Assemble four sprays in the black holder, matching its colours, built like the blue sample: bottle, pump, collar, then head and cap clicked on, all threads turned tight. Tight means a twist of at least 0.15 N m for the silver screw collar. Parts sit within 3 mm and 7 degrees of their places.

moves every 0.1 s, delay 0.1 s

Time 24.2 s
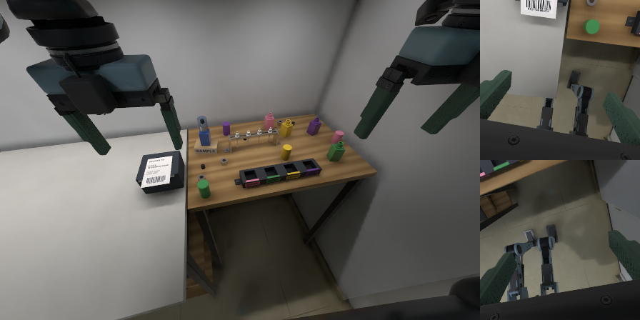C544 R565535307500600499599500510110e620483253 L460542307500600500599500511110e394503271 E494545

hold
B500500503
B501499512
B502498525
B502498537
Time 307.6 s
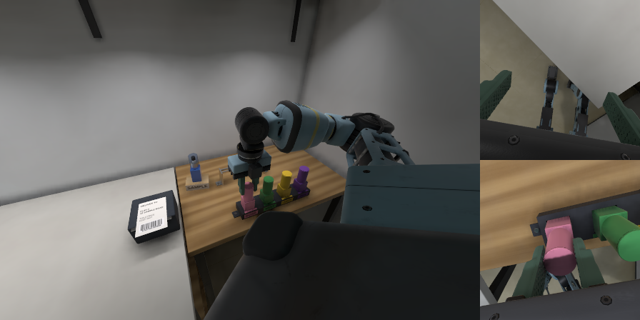C534 R508588343500600501592500539032e585543351 L418546244500600500554500584110e404507171 E443534

R500507500
hold
hold
R499504500
R499501500500500500512
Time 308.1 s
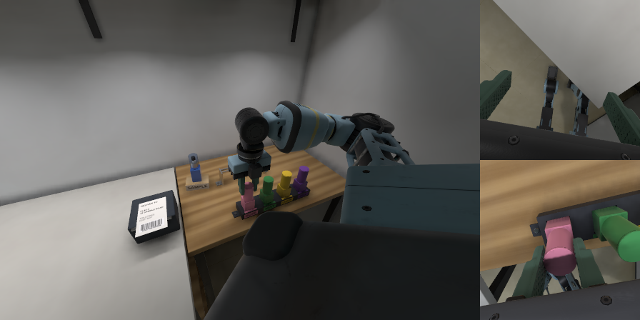C534 R509588343500600500592500539032e585543351 L418547244500600500554500584110e404507171 E443534

R500500500
hold
hold
R500499500
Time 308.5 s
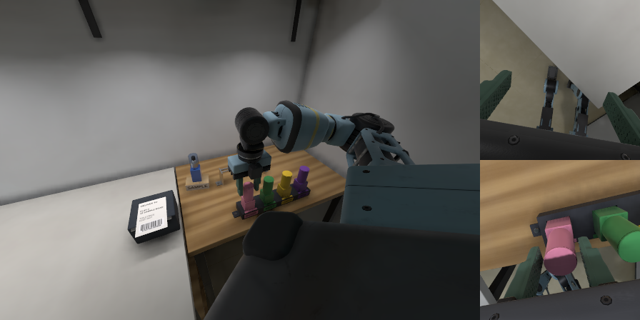C534 R509588343500600500592500539044e585543351 L418546244500600500554500584110e405507170 E443534

R500493500
R500486501
R500477505
R501471512500500500516
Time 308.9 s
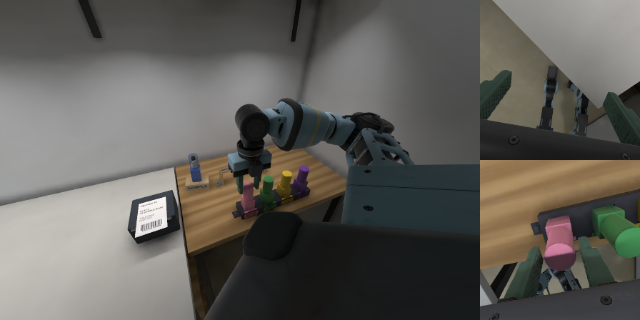C534 R509584343500600500592500539044e584543351 L418546244500600500554500584110e405507170 E443534

R502470526
R504474538
R504481543
R504487542
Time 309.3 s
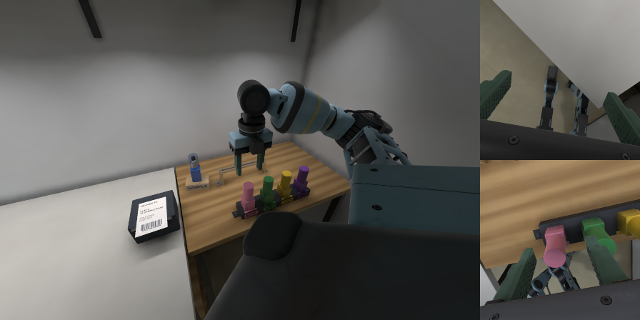C534 R510572356500600500592500539060e583542352 L418546244500600500554500584110e405507170 E443534

R503493532
R502497520
R500499509
R500500503
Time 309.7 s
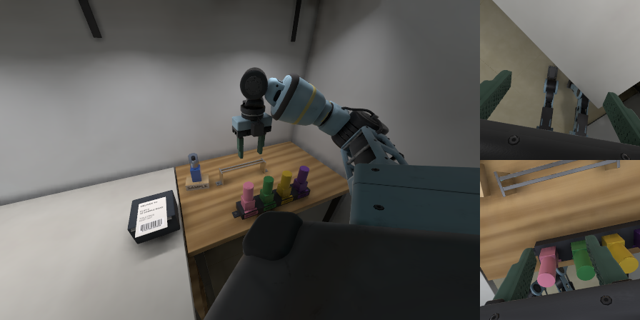C534 R511569367500600500592500539060e581542352 L418546244500600500554500584110e405507170 E443534

hold
R500500500
hold
hold
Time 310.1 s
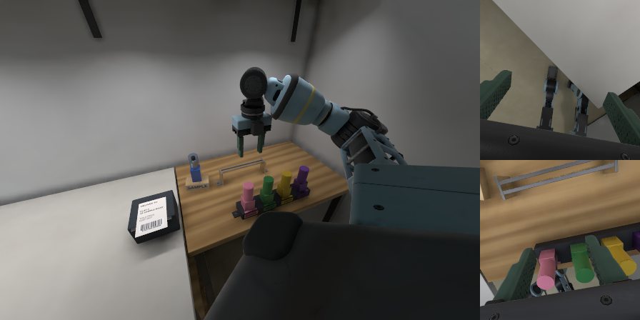C534 R511569368500600500592500539060e581542352 L418546244500600500554500584110e405507170 E443534

hold
hold
hold
hold
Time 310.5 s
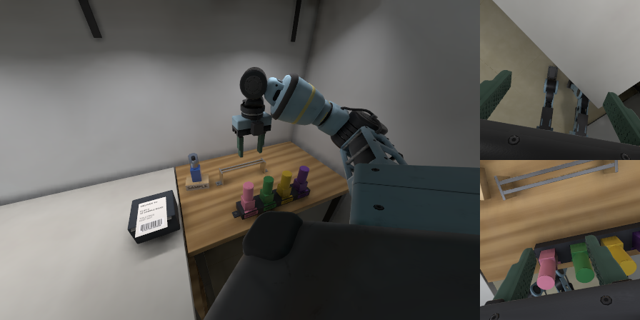C534 R511569368500600500592500539060e581542352 L418546244500600500554500584110e405507170 E443534

done
